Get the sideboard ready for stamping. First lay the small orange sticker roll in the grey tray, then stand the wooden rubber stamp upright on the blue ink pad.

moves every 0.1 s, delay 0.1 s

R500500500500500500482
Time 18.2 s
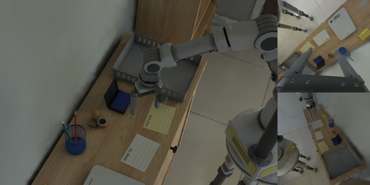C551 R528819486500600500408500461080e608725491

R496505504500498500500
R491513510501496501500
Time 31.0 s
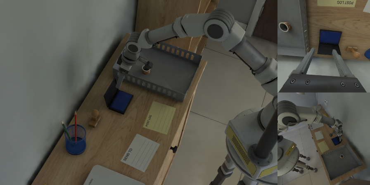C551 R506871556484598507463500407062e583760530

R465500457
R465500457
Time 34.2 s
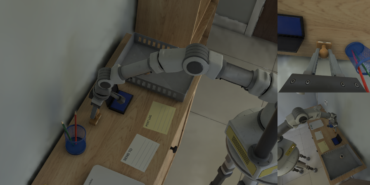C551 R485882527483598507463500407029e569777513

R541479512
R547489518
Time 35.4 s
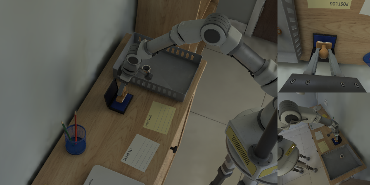C551 R510879553484598507462500407029e582760530

R500500500
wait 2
R500507499
R500513499
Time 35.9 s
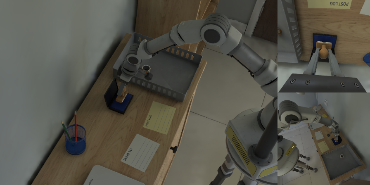C551 R510880553484598507462500407029e582761530

R500515499
R500510500
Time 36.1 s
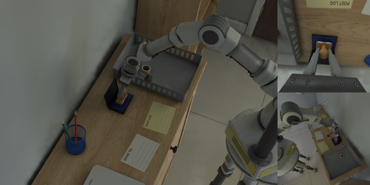C551 R510883553484598507462500407029e581763530

R500505500
hold
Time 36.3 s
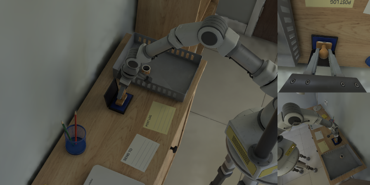C551 R510884553484598507462500407029e580764530

hold
R500501500500501500533
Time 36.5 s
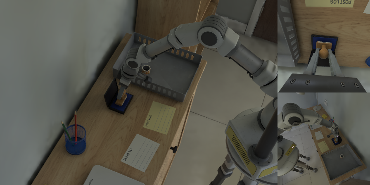C551 R510884553484598507462500407029e580764530

hold
hold
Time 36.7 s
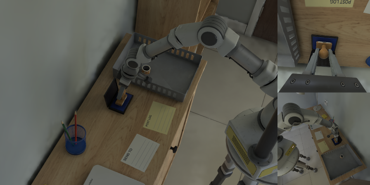C551 R510885553484598507461500408046e580764530

hold
hold
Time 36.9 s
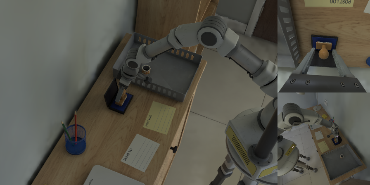C551 R510885553484598507461500408062e580764530

hold
R501494499
R502483499
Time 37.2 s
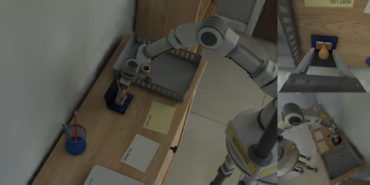C551 R510884552484598507461500408062e581763530

R504470498
R507459497
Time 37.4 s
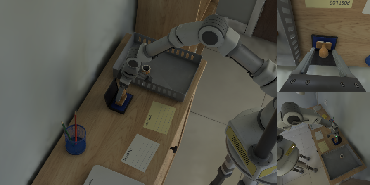C551 R510880552484598507461500408062e583759529

R512456494
R518457492
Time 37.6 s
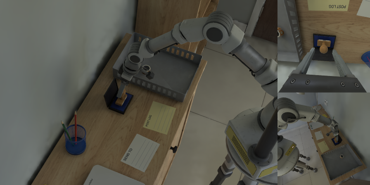C551 R512871552484598507461500408062e587752527

R520465491
R518474492
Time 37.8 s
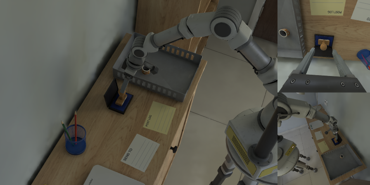C551 R516862550484598507461500408062e592745526

R512485495
R505494498
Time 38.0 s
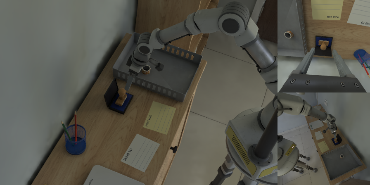C551 R520858548484598507461500408062e595741524

hold
R500500500
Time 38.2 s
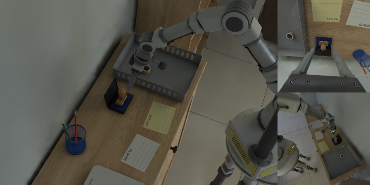C551 R520857548484598507461500408062e595741524

hold
hold
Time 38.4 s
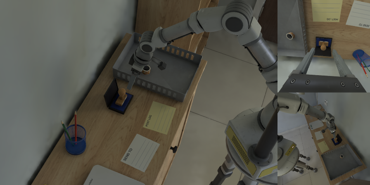C551 R520857548484598507461500408062e595741524

hold
hold
